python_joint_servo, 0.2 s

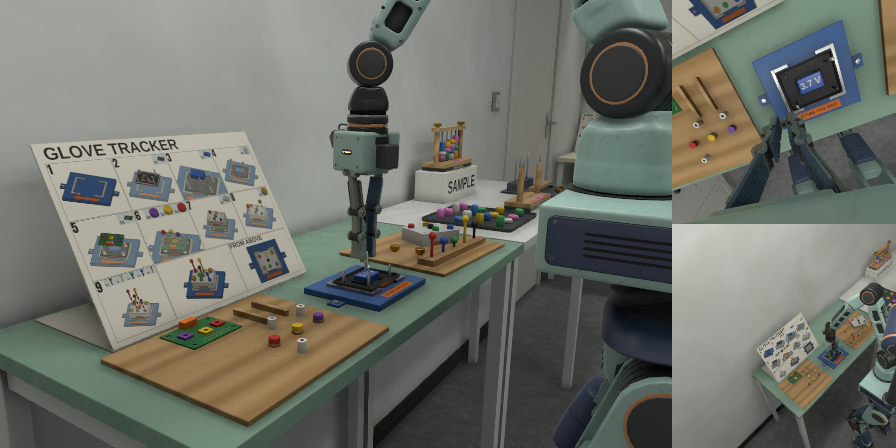R joints 22 28 34 130 -30 30 44, 393 54 918, 1 1 -100, -14 -99 -1, 11. Torso joints 404. Base. Camera -53 812 1147, 54 -82 -22, -83 -55 1
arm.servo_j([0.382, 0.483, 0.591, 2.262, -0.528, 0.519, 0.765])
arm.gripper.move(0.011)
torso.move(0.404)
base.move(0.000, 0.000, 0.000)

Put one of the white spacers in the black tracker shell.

arm.servo_j([0.391, 0.482, 0.536, 2.260, -0.516, 0.500, 0.818])
arm.gripper.move(0.000)
